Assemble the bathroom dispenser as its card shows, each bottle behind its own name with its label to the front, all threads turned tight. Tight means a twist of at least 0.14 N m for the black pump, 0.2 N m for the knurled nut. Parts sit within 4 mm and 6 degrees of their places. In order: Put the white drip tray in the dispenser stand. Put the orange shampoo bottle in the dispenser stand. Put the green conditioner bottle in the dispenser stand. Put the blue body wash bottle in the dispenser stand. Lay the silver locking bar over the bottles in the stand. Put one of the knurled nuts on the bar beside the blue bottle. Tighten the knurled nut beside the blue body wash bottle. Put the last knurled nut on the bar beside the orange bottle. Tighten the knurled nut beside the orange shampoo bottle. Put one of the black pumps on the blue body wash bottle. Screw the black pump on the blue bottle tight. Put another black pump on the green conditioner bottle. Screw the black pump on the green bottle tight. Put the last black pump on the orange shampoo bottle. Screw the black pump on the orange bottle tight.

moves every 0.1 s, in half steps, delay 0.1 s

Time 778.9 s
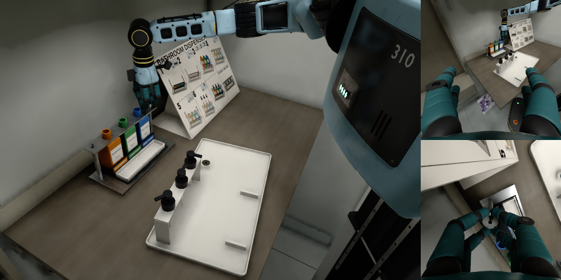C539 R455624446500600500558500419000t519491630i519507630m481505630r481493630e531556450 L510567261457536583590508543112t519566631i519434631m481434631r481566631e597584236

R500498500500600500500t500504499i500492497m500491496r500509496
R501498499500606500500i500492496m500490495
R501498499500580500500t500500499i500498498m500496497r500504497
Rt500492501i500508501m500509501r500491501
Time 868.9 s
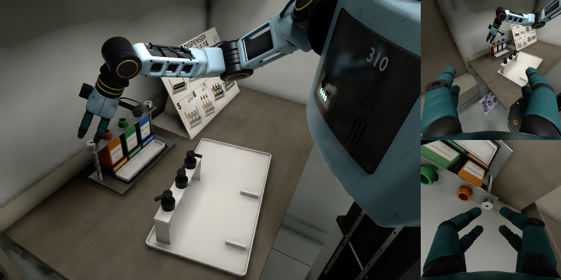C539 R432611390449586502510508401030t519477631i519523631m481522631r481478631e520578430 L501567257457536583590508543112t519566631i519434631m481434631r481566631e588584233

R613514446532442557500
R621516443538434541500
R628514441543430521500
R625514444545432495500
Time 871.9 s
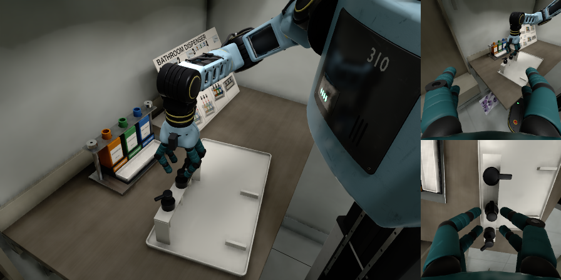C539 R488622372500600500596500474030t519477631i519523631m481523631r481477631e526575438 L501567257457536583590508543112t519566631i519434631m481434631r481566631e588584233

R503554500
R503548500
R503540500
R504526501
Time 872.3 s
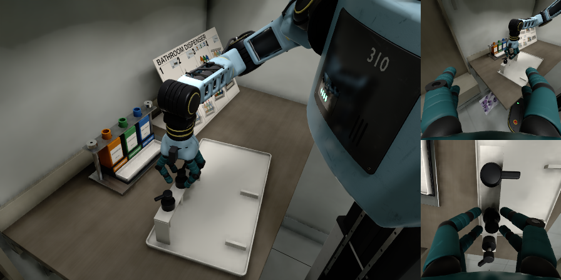C539 R488630372500600500596500474030t519477631i519523631m481523631r481477631e528577437 L501567257457536583590508543112t519566631i519434631m481434631r481566631e588584233

hold
hold
Rt500505500i500495500m500494500r500506500
hold
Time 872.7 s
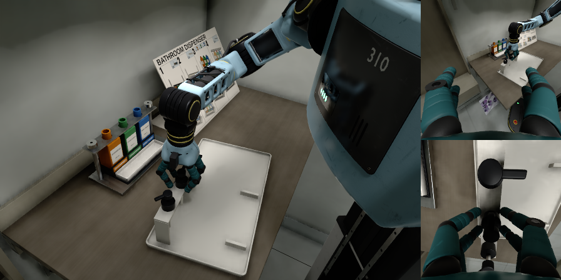C539 R488634372500600500596500474030t519477631i519523631m481523631r481477631e529577437 L501567257457536583590508543112t519566631i519434631m481434631r481566631e588584233

Rt500505500i500495500
Rt500505500i500495500m500494500r500501500
Rt500505500i500495500m500494500
Rt500501500i500495500m500494500
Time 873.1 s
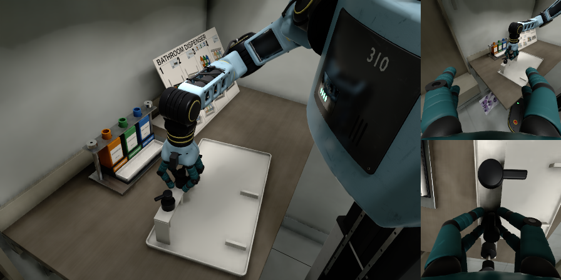C539 R488634372500600500596500474019t519482631i519517631m481517631r481481632e529577437 L501567257457536583590508543112t519566631i519434631m481434631r481566631e588584233

Rt500502499i500499499m500498499r500503499
Rt500508497i500492497m500491496r500510497
Rt500513495i500485493m500484492r500518493
Rt500516494i500480491m500480490r500522491
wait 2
R503486500
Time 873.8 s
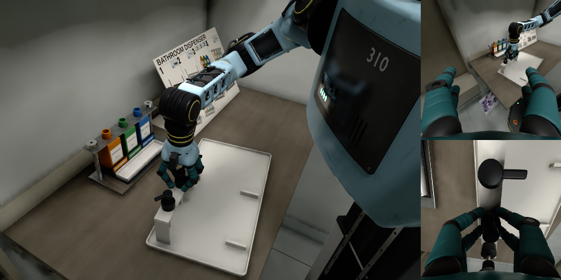C539 R488634372500600500596500473017t519482632i519516631m481515631r481481631e529577437 L501567257457536583590508543112t519566631i519434631m481434631r481566631e588584233

R501468501
R500436500e490492502
R500408500500500500500
R501382501500504500500i500489495m500482492r500517493
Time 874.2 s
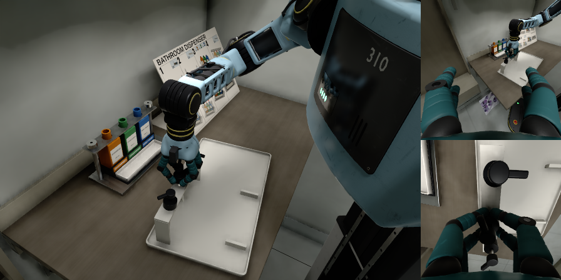C539 R488628372499600500596500474001t519490629i519507628m481510630r481487630e528576437 L501567257457536583590508543112t519566631i519434631m481434631r481566631e588584233

R497364509500512500500e457446514
R479372538501532499500e462424533
R459392571500554497500e481406550
R443424600500574497500e506414555
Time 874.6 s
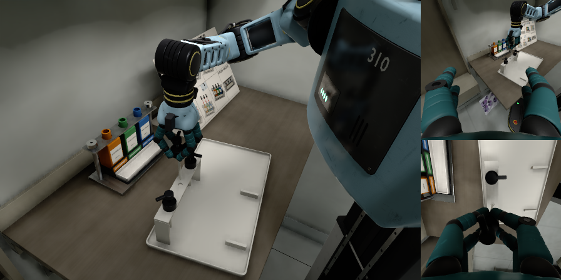C539 R486607375499600500593501464001t519490629i519507628m481510630r481486630e523570440 L501567257457536583590508543112t519566631i519434631m481434631r481566631e588584233

R435446614499586499500
R434464616500592500500
R435474611500594500500
R436480607500594500500
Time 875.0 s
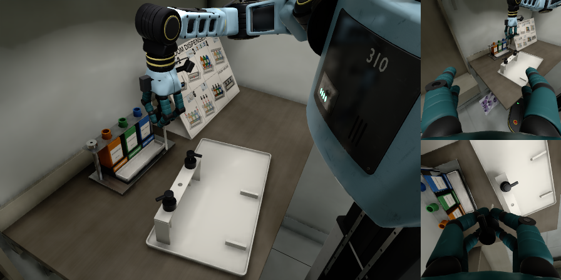C539 R475599392500600500566500425001t519490629i519507628m481510630r481486630e525557448 L501567257457536583590508543112t519566631i519434631m481434631r481566631e588584233

R436480604501594501500
R438480606501594501500
R436480607501594501500
R434484613501594501500
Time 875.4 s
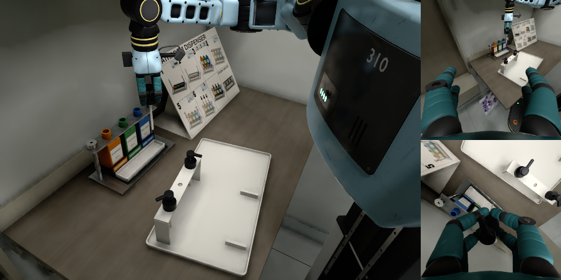C539 R464596409500600499519499402001t519490629i519507628m481510630r481486630e528553451 L501567257457536583590508543112t519566631i519434631m481434631r481566631e588584233

R431488616501592501500
R435486611501580501500
R443488597503566500500
R462502568503546500500
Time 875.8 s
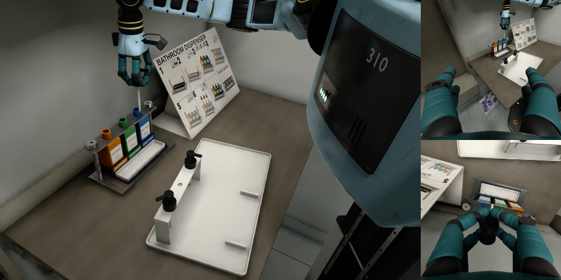C539 R453593428500600499470499405001t519490629i519507628m481510630r481486630e526553450 L501567257457536583590508543112t519566631i519434631m481434631r481566631e588584233

R479518538504530501500
R494520516503516503500
R499514504
hold
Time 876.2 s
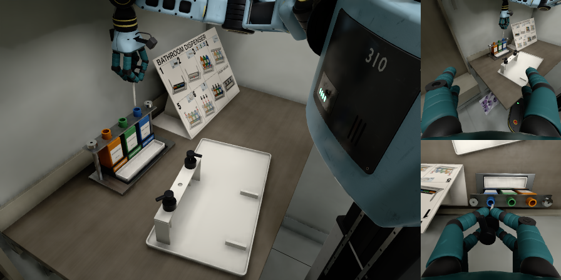C539 R449595435500600499454500411001t519490629i519507628m481510630r481486630e523553448 L501567257457536583590508543112t519566631i519434631m481434631r481566631e588584233

hold
hold
hold
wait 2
R504496498
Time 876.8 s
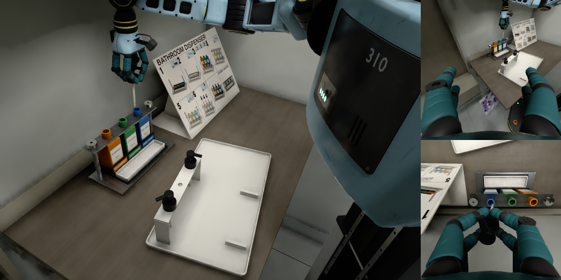C539 R449596435500600500453500412001t519490629i519507628m481510630r481486630e523553448 L501567257457536583590508543112t519566631i519434631m481434631r481566631e588584233

hold
hold
hold
R503504497503512497500
R501510496507524495500
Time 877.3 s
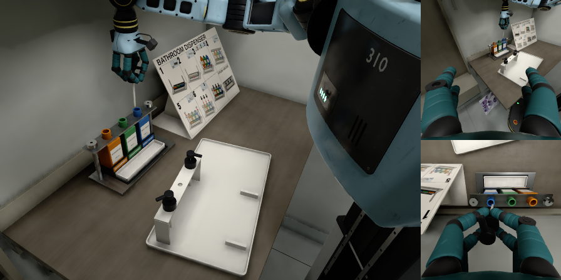C539 R449596435500600500453500412001t519490629i519507628m481510630r481486630e523553448 L501567257457536583590508543112t519566631i519434631m481434631r481566631e588584233

R501522496511536494500
R500536494511540494500
R500554497510530495500
R500570497
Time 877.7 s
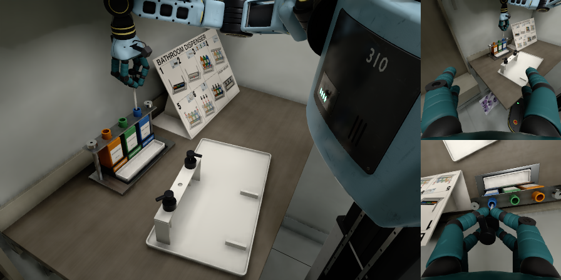C539 R449600434504600505437506422001t519490629i519507628m481510630r481486630e521555447 L501567257457536583590508543112t519566631i519434631m481434631r481566631e588584233

R503578500
R503576500500502500500
R503566500
R503552500
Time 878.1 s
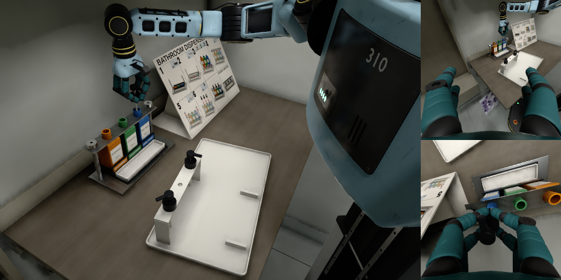C539 R448612434505600506434508425001t519490629i519507628m481510630r481486630e521559445 L501567257457536583590508543112t519566631i519434631m481434631r481566631e588584233

R503532500
hold
hold
hold
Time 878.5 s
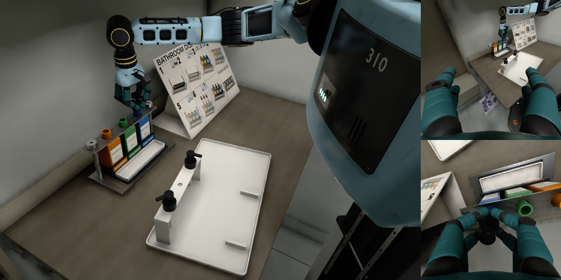C539 R448618434505600506434508425001t519490629i519507628m481510630r481486630e521561444 L501567257457536583590508543112t519566631i519434631m481434631r481566631e588584233

hold
R503502500
R504506498500504503500
R504508498
R503510500
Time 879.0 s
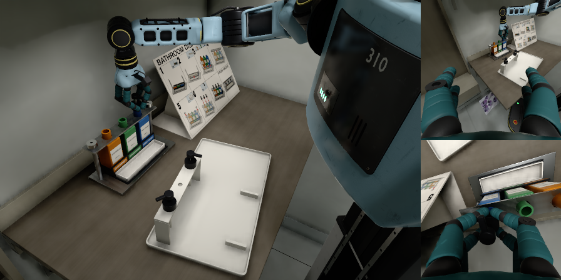C539 R449619434505600506433508426001t519490629i519507628m481510630r481486630e522561444 L501567257457536583590508543112t519566631i519434631m481434631r481566631e588584233

R501510499
R501512499
R501512499
R503512500
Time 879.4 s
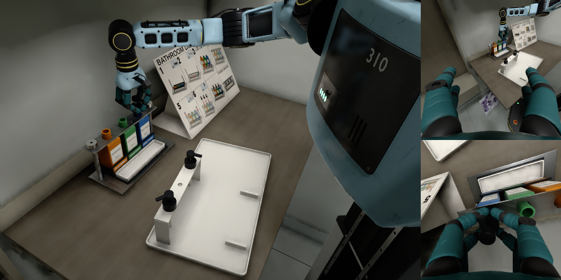C539 R449621434504600506432507427001t519490629i519507628m481510630r481486630e522562444 L501567257457536583590508543112t519566631i519434631m481434631r481566631e588584233

R503510500
hold
R503498500
hold
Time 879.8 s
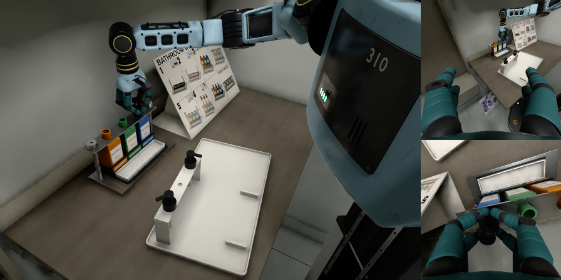C539 R449622434504600506432507427001t519490629i519507628m481510630r481486630e522562444 L501567257457536583590508543112t519566631i519434631m481434631r481566631e588584233

hold
hold
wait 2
R503498500499508501500
R501500501495542506500
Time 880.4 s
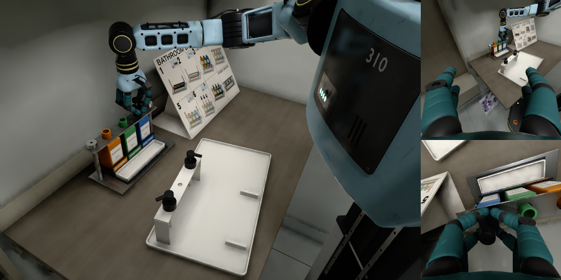C539 R449622434504600506432507427001t519490629i519507628m481510630r481486630e522562444 L501567257457536583590508543112t519566631i519434631m481434631r481566631e588584233

R501500501490582510500
R503500500492614512500
R503500500496628507500
R503500500499632504500
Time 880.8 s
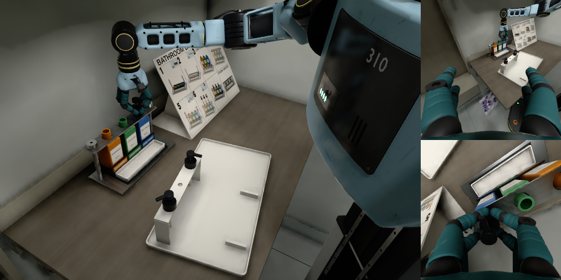C539 R449622434501600501411502455001t519490629i519507628m481510630r481487630e524563444 L501567257457536583590508543112t519566631i519434631m481434631r481566631e588584233

R501500499499634501500
R501500499499634501500
R503500500500634500500
R501500499501634501500
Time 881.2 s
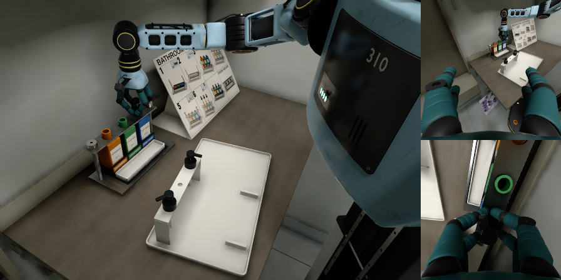C539 R449622434501600500404501528001t519490629i519507628m481510630r481487630e524566444 L501567257457536583590508543112t519566631i519434631m481434631r481566631e588584233

R503500500501634501500e501512493
R501500499501634501500
R501502499501628501500
R501500499501592501500t499504498i500494497m500489494r500512495
